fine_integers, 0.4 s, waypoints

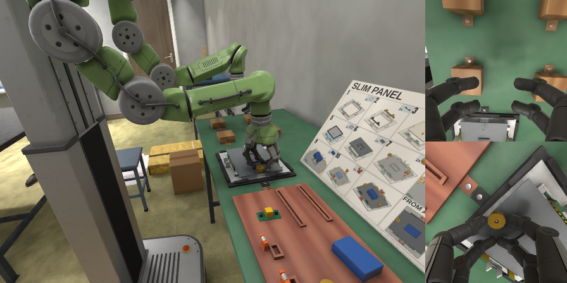R 479 -70 34, 7 6 -100, -79 61 -1, 25, tips 17 -20 146, 18 21 147, -18 7 146, -18 -8 146. L 461 266 99, 0 0 -100, 99 13 0, 45, tips 19 30 130, 18 -30 130, -18 -30 130, -18 30 130. Base. Camera 303 -667 411, 3 91 -42, 99 -7 -8
47884,-7037,3377,-13472,27406,443,2456,1728,-1953,14623,1842,2103,14669,-1842,725,14609,-1842,-760,14577,46061,26593,9852,20693,23635,-33,4460,1860,3036,13023,1842,-3024,13045,-1842,-3002,13044,-1842,3023,13041,0,0,0

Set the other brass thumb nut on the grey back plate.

47829,-7490,5504,-13554,27388,450,3770,1785,-2518,14627,1842,2724,14654,-1842,2423,14683,-1842,-2437,14671,46061,26537,9872,20634,23542,109,4471,1858,3107,13020,1842,-2961,13034,-1842,-3011,13035,-1842,2979,13031,-9,9,1
